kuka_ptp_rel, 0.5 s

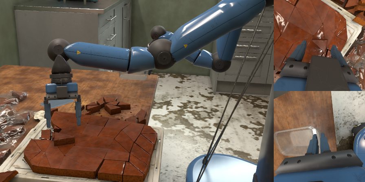R joints 10 2 114 -13 -101 -102, 473 -332 81, 22 -26 -94, -97 0 -22, 12. L joints 11 49 49 -20 -101 95, 661 408 135, -12 32 -94, 94 34 0, 80. Torso joints 481. Camera 323 1300 609, 12 -92 -36, -99 -13 3

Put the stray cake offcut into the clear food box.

R: GRIP(9.7)
L: PTP_REL {A1 0.95, A2 0.23, A3 -8.21, A4 0.23, A5 7.73, A6 1.81}
L: GRIP(75.0)
